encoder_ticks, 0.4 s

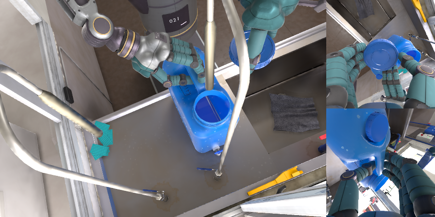R joints 26 18 20 116 36 35 -121, 684 -111 395, 34 66 -67, 1 71 70, 17, tips 0 -27 232, 37 9 233, 0 18 234, -37 18 234. L joints -3 37 28 70 146 -87 -10, 741 67 511, 1 0 -100, 74 -67 1, 123, tips 0 78 232, 37 -61 235, 0 -73 235, -37 -67 235. Torso joints 174. Camera 1098 -250 1128, -42 -1 -91, 35 92 -17
2346,2252,2275,3365,2460,2441,668,17,0,-27,232,37,9,233,0,18,234,-37,18,234,2012,2464,2363,2848,3711,1062,1938,123,0,78,232,37,-61,235,0,-73,235,-37,-67,235,174

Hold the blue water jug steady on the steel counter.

2346,2246,2277,3369,2463,2440,668,2,0,-7,224,37,3,230,0,11,231,-37,10,231,2013,2463,2363,2850,3711,1063,1939,109,0,55,231,37,-49,234,0,-61,235,-37,-55,234,174
